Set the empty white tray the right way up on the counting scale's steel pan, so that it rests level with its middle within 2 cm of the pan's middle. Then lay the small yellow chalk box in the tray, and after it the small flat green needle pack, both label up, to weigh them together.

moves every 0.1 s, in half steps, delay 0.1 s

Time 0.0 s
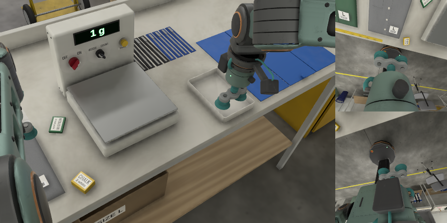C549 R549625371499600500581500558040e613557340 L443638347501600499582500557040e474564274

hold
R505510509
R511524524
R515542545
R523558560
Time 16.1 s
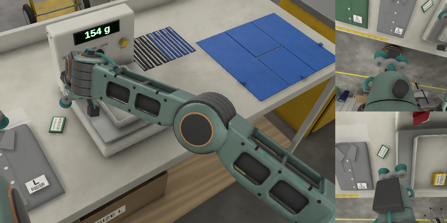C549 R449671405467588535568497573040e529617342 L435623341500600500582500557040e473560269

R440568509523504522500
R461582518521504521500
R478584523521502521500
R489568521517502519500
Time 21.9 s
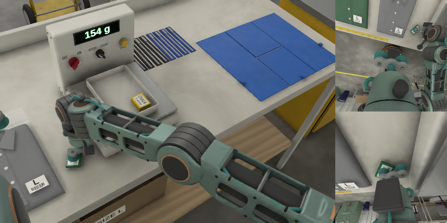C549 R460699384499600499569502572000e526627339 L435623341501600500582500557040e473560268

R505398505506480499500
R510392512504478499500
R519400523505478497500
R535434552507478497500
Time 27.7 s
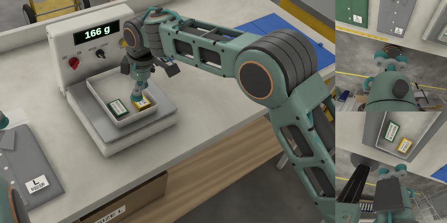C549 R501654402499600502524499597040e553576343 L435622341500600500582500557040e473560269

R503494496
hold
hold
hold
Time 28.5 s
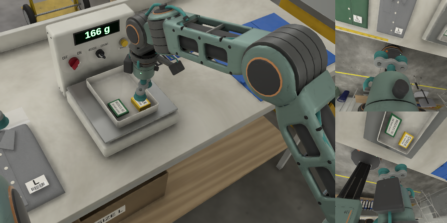C549 R502653401500600500524500597040e554576343 L435623341500600500582500557040e473560268

hold
hold
hold
hold
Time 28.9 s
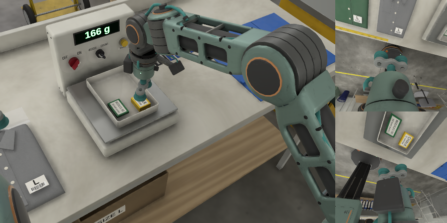C549 R502653401500600500524500597040e554576343 L435623341500600500582500557040e473560268

hold
hold
hold
hold
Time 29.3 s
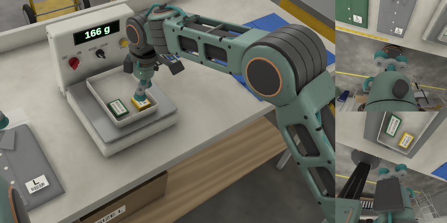C549 R502653401500600500524500597040e554576343 L435623341500600500582500557040e473560268

done
